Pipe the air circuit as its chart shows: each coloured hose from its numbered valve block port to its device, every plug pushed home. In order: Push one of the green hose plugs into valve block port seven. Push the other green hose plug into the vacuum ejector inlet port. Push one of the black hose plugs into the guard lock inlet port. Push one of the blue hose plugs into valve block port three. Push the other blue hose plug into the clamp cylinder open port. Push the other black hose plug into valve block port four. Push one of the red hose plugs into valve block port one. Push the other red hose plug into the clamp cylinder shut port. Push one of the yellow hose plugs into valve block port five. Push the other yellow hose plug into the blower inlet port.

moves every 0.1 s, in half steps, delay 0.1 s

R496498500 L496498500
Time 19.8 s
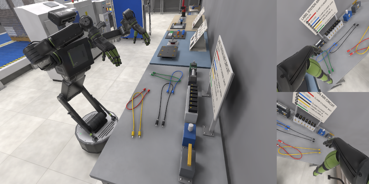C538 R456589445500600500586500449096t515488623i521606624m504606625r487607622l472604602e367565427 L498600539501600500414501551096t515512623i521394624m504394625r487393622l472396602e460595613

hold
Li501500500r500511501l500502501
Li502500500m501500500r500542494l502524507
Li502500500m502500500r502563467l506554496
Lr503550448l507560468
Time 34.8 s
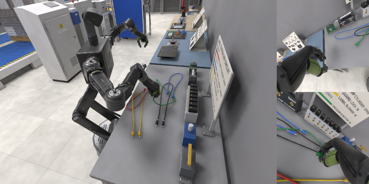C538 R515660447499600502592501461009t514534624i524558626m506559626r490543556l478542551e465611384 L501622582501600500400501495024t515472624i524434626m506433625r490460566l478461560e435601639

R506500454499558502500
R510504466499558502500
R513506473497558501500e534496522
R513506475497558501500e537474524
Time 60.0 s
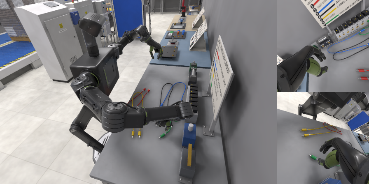C538 R523663384500600500449500586024t515527624i524566625m506566625r490540566l479539560e472595342 L525622517501600500401501514024t515472624i524434626m506433625r490460566l478461560e470602586

hold
hold
hold
hold
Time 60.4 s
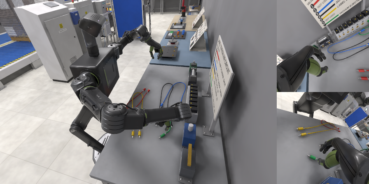C538 R524665384500600500451500587024t515527624i524566625m506566625r490540566l479539560e471596342 L525622517501600500401501514024t515472624i524434626m506433625r490460566l478461560e470602586

hold
R498508499500498500500
R498520499500496500500
R498536499499492502500
R500548500499490502500
R499554502500492500500
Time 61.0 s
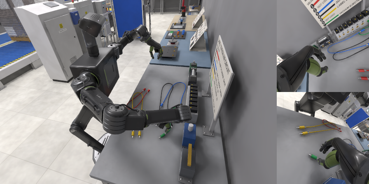C538 R524669384500600500448500586024t515527624i524566625m506566625r490540566l479539560e473598343 L525622517501600500401501514024t515472624i524434626m506433625r490460566l478461560e470602586

R497550501500494500500
R498538499
R498528499
R498516499
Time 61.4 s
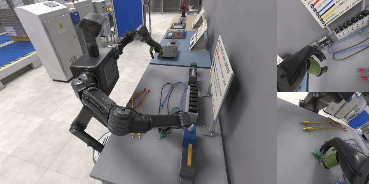C538 R524680384499600499445500583024t515527624i524566625m506566625r490540566l479539560e476604345 L525622517501600500401501514024t515472624i524434626m506433625r490460566l478461560e470602586

R498508499
hold
hold
hold
hold
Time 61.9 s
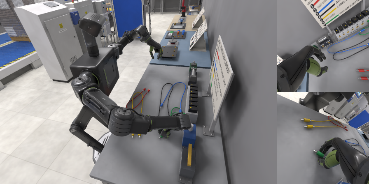C538 R524683384499600499445500583024t515527624i524566625m506566625r490540566l479539560e476605345 L525622517501600500401501514024t515472624i524434626m506433625r490460566l478461560e470602586

Rm500501500
hold
Rt500500501
hold
Rt500505500i499495500m500495500
R497500501500498500500t500506500
R494502501500496500500t500506500i500495500m500495500
Rt500506500i500495500m500495500
Rt500506499i500495500m500495500
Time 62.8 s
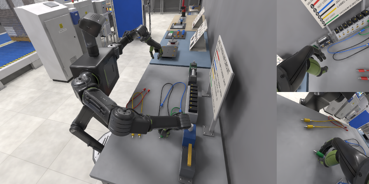C538 R524682384499600499443500582016t515531625i524561625m506562625r490540566l479539560e476605345 L525622517501600500401501514024t515472624i524434626m506433625r490460566l478461560e470602586

R497502501t500503499i500499500m500495500
Rt500508498i499497499m500498499
Rt501516495i499493497m500495497r500501498l500500498
Rt502524491i498490496m499492495r500500497l501500497
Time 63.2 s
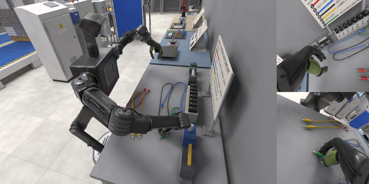C538 R524682384499600499443501582012t515532625i524559626m506559626r490540566l479539559e477605346 L525622517501600500401501514024t515472624i524434626m506433625r490460566l478461560e470602586

Rt503526491i498489496m499490495r500500497
R497498501t503524491i498488496r500500497l501501497
R498492499r500500497
R499480497501502498500t502519493i498489496m500492496r500500497l500500498
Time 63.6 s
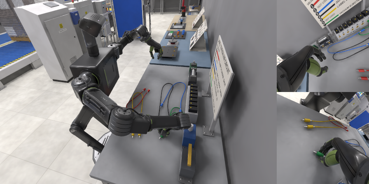C538 R524682385499600499443500582009t515535624i525559626m506558625r490540562l479540556e477605345 L525622517501600500401501514024t515472624i524434626m506433625r490460566l478461560e470602586

R499456497t502516495i497491497m500493497r500500497l500500498
R499436497500498500500l500500498
R496432500500488500500r500501497l500501498
R494440501500474500500l500501498
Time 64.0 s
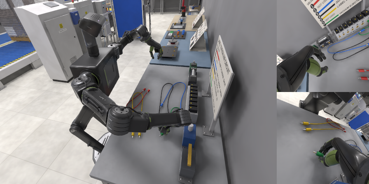C538 R524674384500600499443500582010t515534625i524559626m506558625r490540559l479540553e475601344 L525622517501600500401501514024t515472624i524434626m506433625r490460566l478461560e470602586

R493464503500458500500e524480522
R491484503499448502500r499501499l500501499e527484529
R488494504499442502500
R488496504501440503500r500502499
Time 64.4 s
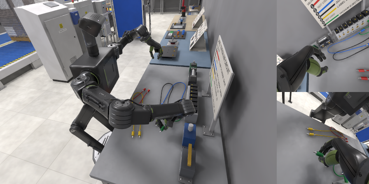C538 R522666385500600499419500558010t515534625i523559626m506558625r490541556l478541551e480596349 L525622517501600500401501514024t515472624i524434626m506433625r490460566l478461560e471602586

R488494504502440501500
R488498504500438500500
R488498504500438500500
R488496504500440500500
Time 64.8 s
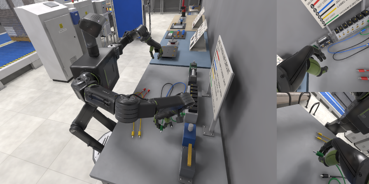C538 R520666386500600500401500516010t515534625i523559626m506558625r490543556l478541551e484595354 L525622517501600500401501514024t515472624i524434626m506433625r490460566l478461560e471602586

R488496504500440500500
R488498504500440500500
R488498504500440500500e509480515
R488496504500440500500e509464520
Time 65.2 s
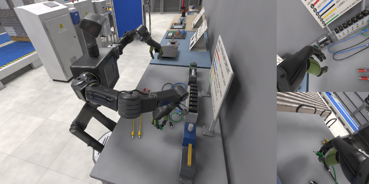C538 R518665387500600500405500470010t515534625i523559626m506558625r490543556l478541551e486592357 L525622517501600500401501514024t515472624i524434626m506433625r490460566l478461560e470602586

R488496504500440500500e505464518
R486498503499440502500
R487496501497440501500
R489496502500440500500t500516494i499489496m500494497r499500500
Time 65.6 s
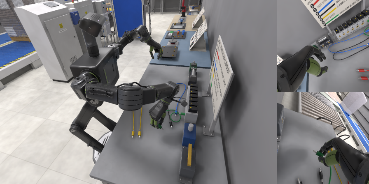C538 R516665388499600499424499435010t516534625i523560626m506558625r490543556l478541551e486587359 L525622517501600500401501514024t515472624i524434626m506433625r490460566l478461560e470602586

R489496502500442500500
R489498502500448500500
R492498502500460500500
R494498501500474500500
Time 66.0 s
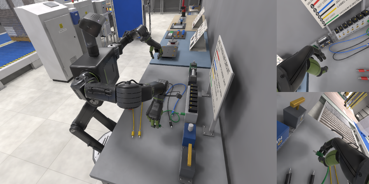C538 R514665389500600499458499409010t516534624i525559626m506557625r490543556l478541551e485585358 L525622517501600500401501514024t515472624i524434626m506433625r490460566l478461560e471602586

R496498500500488500500
hold
Rt499518494
Rt500520493i497488495m500493497
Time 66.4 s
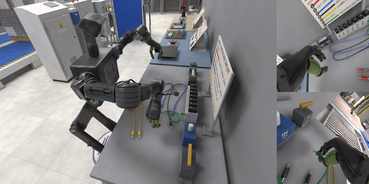C538 R514665389500600499470499405010t516534624i525559626m506557625r490543556l478541551e484584358 L525622517501600500401501514024t515472624i524434626m506433625r490460566l478461560e471602586

Rt500522492i497487495
Rt501523492m500492496
hold
Ri497487495
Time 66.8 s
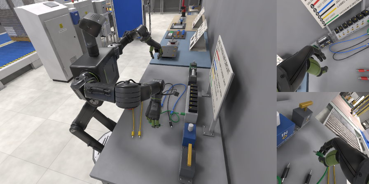C538 R514665389500600499470499405009t515534624i524559625m506558625r490543556l478541551e484584358 L525622517501600500401501514024t515472624i524434626m506433625r490460566l478461560e471602586

hold
hold
Rt501520492i498488495
Rt501518494i498489496m499493497
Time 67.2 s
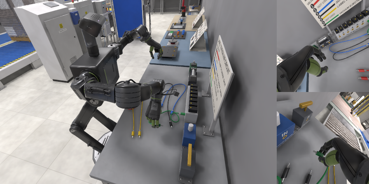C538 R514665389500600499470499405009t515534625i524559625m506558625r490543556l478541551e484584358 L525622517501600500401501514024t515472624i524434626m506433625r490460566l478461560e471602586

R497498498t500516495i498490496m500495498
Rt501517494i498489496m500494497
R498498496t501516494i498490496
Rt501516495
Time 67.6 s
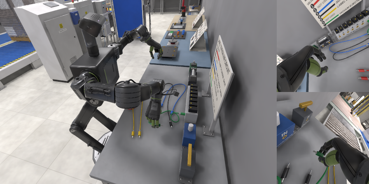C538 R514665389500600499470499405010t515534625i524559625m506558625r490543556l478541551e484584358 L525622517501600500401501514024t515472624i524434626m506433625r490460566l478461560e471602586

Rt501517494
Rt501516495m499495498
hold
R499500497t501518494
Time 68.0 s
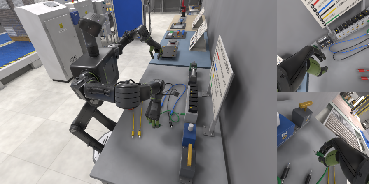C538 R514665389500600499470499405010t515534625i524559625m506558625r490543556l478541551e484584358 L525622517501600500401501514024t515472624i524434626m506433625r490460566l478461560e471602586

R512504493t501516495
R529512488t501517494i498489496m500494497
R555520481502498501500t501520494i498488496m500493497
R574526474t502522492i497487495m500492496
